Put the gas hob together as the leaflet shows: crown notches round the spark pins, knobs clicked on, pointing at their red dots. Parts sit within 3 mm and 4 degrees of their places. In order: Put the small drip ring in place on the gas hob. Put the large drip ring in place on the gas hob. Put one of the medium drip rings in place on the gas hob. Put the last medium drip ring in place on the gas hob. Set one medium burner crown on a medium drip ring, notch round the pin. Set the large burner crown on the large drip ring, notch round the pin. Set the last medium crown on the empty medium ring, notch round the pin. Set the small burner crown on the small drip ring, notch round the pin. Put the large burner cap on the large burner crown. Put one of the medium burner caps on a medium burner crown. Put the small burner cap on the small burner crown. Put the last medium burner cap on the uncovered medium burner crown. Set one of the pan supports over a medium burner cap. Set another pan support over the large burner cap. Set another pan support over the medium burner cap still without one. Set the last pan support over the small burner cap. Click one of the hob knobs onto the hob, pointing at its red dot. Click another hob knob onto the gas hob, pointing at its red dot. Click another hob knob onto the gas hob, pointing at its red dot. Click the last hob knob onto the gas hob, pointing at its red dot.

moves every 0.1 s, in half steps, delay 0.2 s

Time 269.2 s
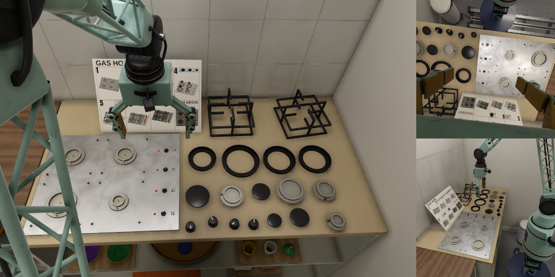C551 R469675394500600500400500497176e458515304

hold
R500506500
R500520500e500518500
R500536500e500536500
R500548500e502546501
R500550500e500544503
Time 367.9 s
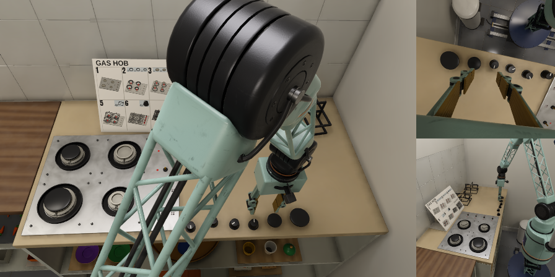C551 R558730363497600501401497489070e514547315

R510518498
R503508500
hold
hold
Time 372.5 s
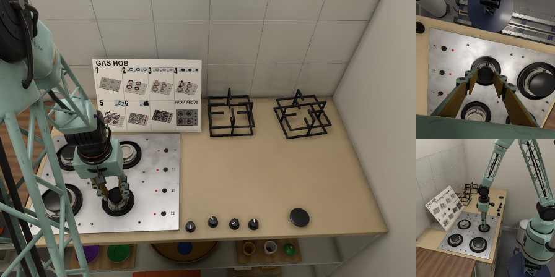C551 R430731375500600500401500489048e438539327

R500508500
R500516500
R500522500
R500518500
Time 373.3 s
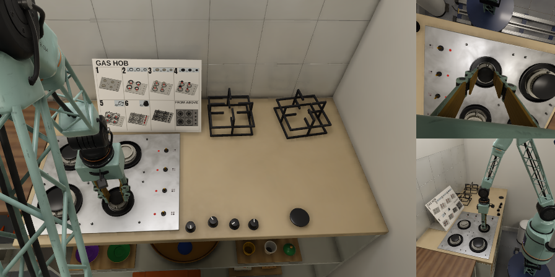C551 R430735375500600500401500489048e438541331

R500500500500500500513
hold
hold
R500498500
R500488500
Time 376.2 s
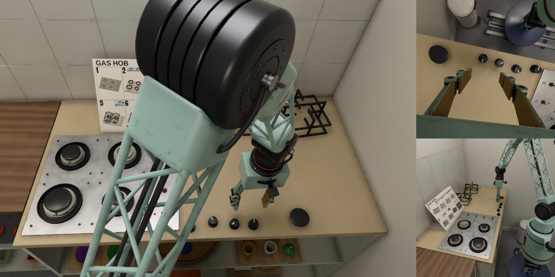C551 R547727366497600500401497489088e507544316

R631514490
R617524491
R597532493
R564536496
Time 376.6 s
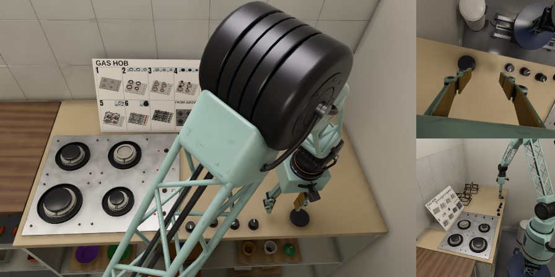C551 R575728364497600500401497488088e522551315

R534532500
R512520502
hold
hold
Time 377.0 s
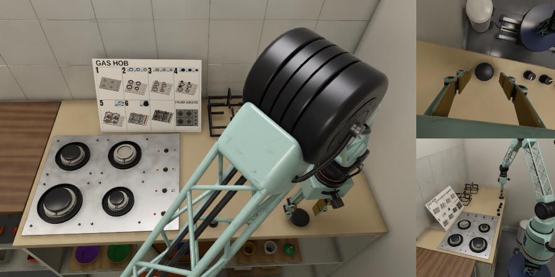C551 R589735363498600500401498489088e533558317

hold
R502514501
R500526500
R500534500
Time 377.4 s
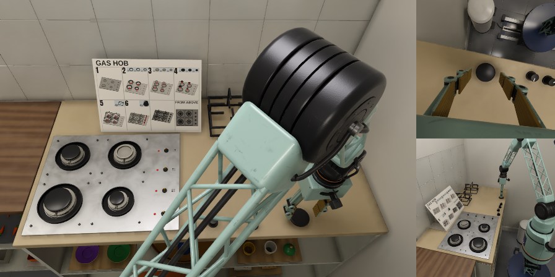C551 R590736363500600500401500489088e533558317

R497530500500500500474
R499520502
R500508500
hold
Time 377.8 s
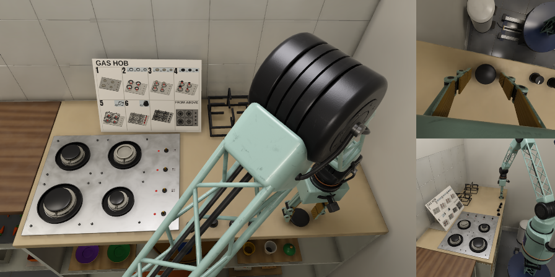C551 R590742363500600500401500489088e536562320

hold
hold
hold
hold
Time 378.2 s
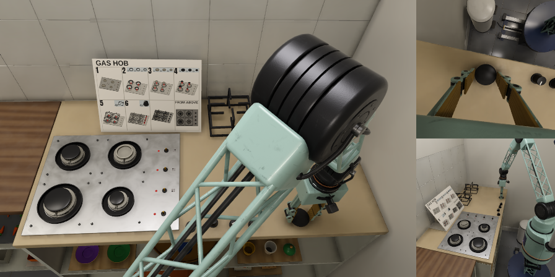C551 R590743363500600500401500489066e536562320

R500486500
R496470502
R479446509
R459434518
R423438530
R396452541
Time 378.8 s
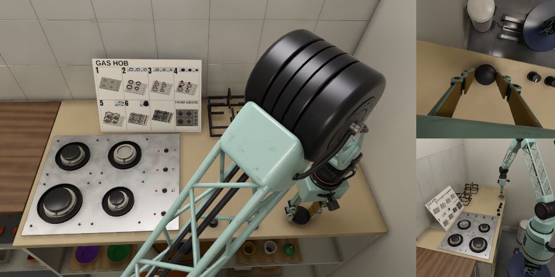C551 R588737364500600500401500489066e533559318

R379470548
R376484548
R375496549
R375498549
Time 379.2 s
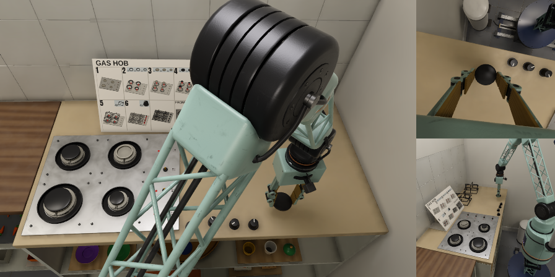C551 R568726371502600500401502489066e516549319

R375500549
R375500549
R374500551
R374500548
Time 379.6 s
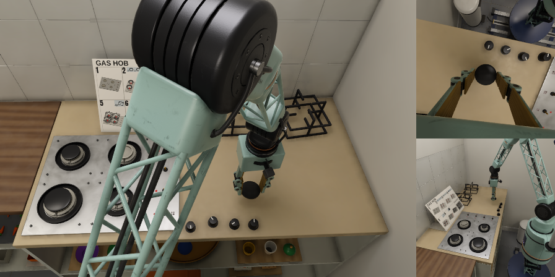C551 R542726381502600499401502489066e501546324

R374500548
R375500549
R374502551
R374502551
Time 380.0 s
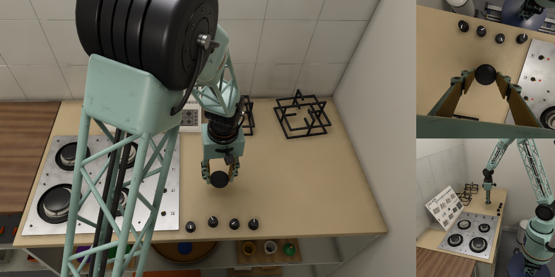C551 R515726391502600499401502489066e486545330

R372502550
R374500548
R375500549
R374500551
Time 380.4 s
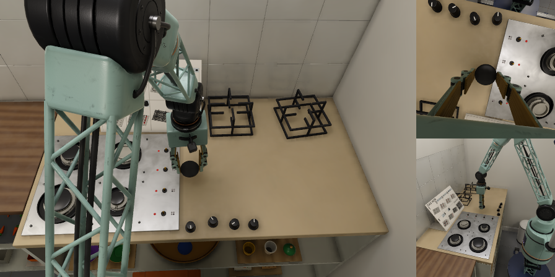C551 R489726402502600499401502489066e471545336

R374502551
R374502551
R374504551
R377508551
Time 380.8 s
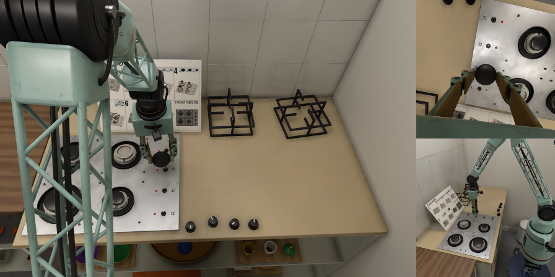C551 R463726412502600499401502489066e457547341

R386514546
R403518538
R434520529
R463520516
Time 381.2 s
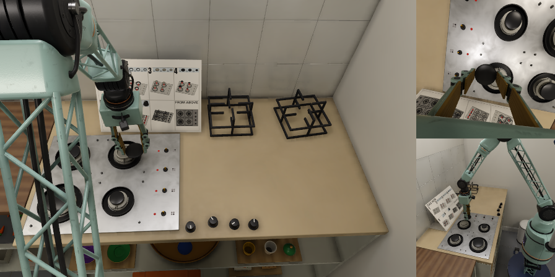C551 R437727421502600499401502489066e442552347

R486514507
hold
hold
hold
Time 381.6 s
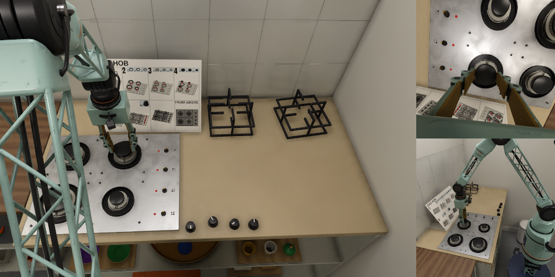C551 R427731425500600500401500489066e437555351

hold
R500510500
R500518500
R500522500
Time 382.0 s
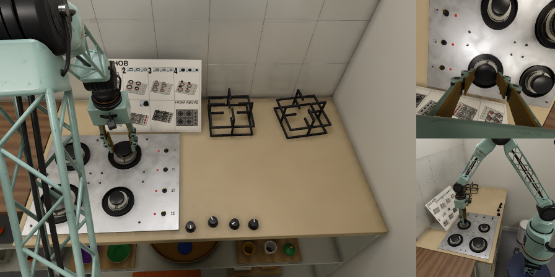C551 R427731425500600500401500489066e438555351

R500516500
R500510500
hold
hold
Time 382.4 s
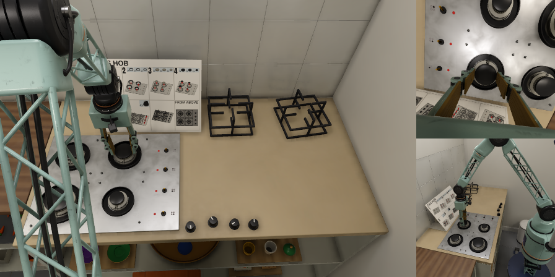C551 R428735425500600500401500489067e437557354

R500502500500500500513
hold
hold
R500498500
R500484500
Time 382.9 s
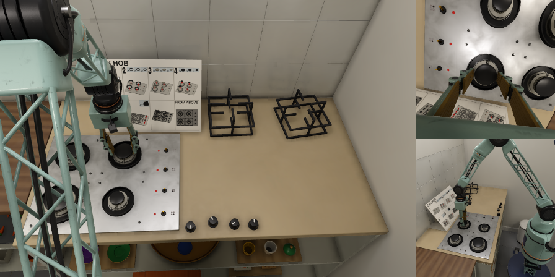C551 R427735425500600500401500489079e437557354

R502468501500500500462
R507442504
R518418507
R547404516
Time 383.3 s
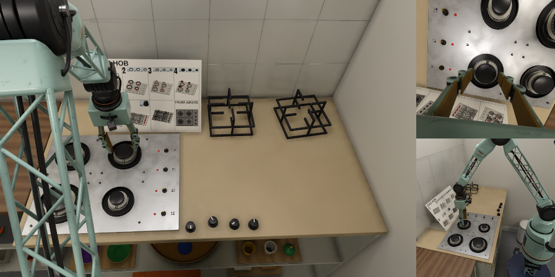C551 R428731425500600500401500489080e438555352

R578410529500502500500
R606432542
R621454546498502499500
R628480550
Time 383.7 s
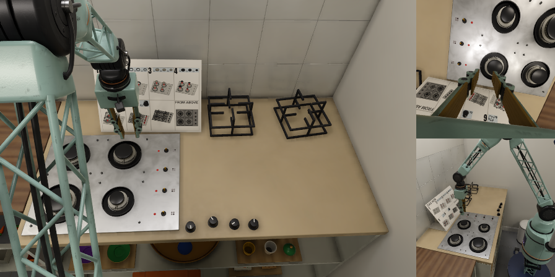C551 R439712430499600501401500489042e444548342

R631492549500502497500
R632498551
R635500550500504497500
R634504552
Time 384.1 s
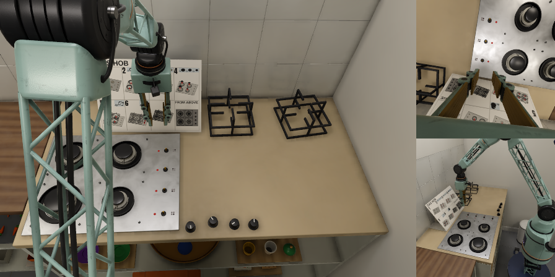C551 R466707440499600500400499490042e457550346

R632504551
R632504551504502495500
R634504549
R632506551502502494500
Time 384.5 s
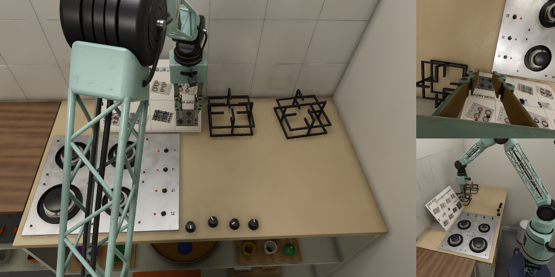C551 R493707450498600499400498492042e472558353

R631510549501502496500
R621516546
R606520539
R571522528504500495500
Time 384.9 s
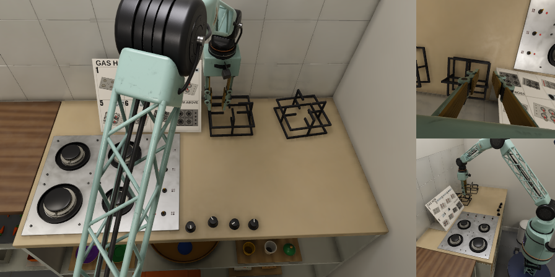C551 R520707461498600498400498493042e486568361

R541522516
R516516506
hold
hold
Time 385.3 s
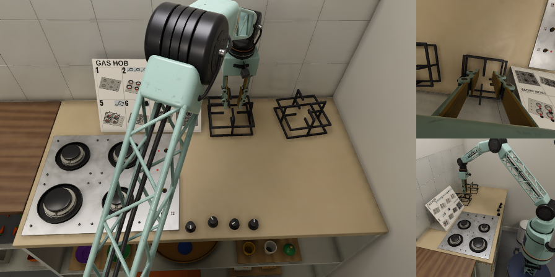C551 R533711466499600499400499494042e496577367

hold
R502508501
R502518501
R502532501
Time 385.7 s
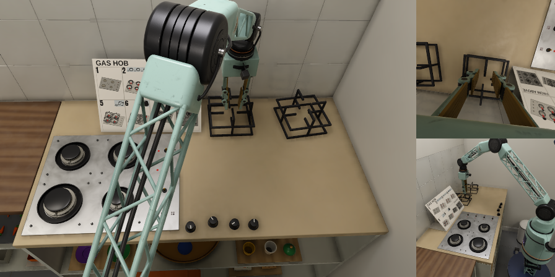C551 R533712466500600500400500494042e495576367

R502540501
R502536501
R500526500500500500460
R500510500500500500460
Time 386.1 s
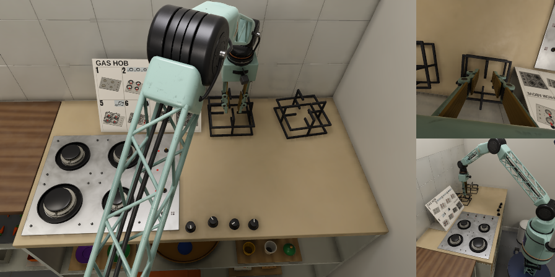C551 R534719466500600500400500494042e496579368

R500504500501500498460
R500502500501500498463
hold
hold
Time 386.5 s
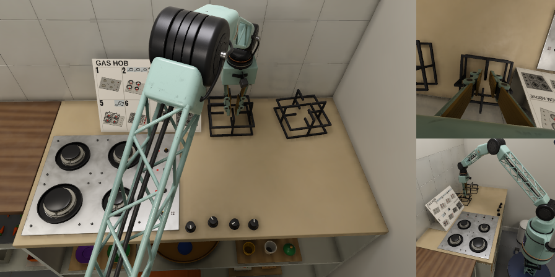C551 R534721466500600500400500494016e497580370

hold
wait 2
R500488500
R501476496
R508466478
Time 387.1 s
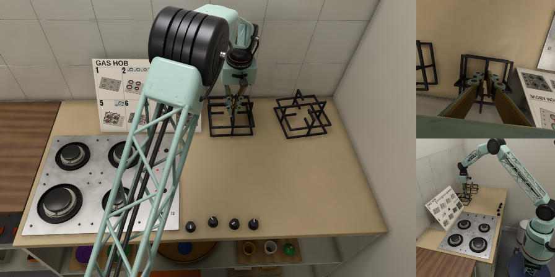C551 R534721466501600500400501494007e496580369

R517468454
R528474419503500503500
R533482392
R517490376
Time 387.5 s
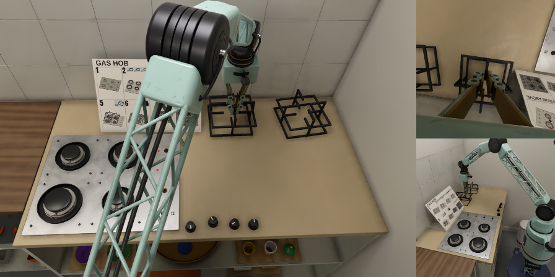C551 R535717462501600500400501494007e496576365

R488494380
R448496394
R414494410
R387496432
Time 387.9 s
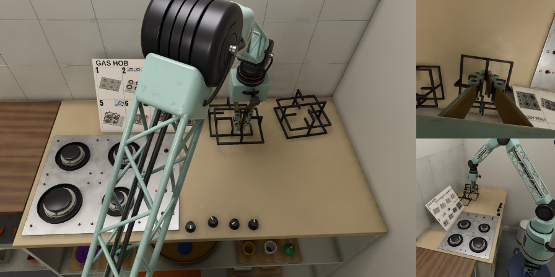C551 R539715438500600503400500494007e498561349

R375496450
R368496465
R366496474
R365496481
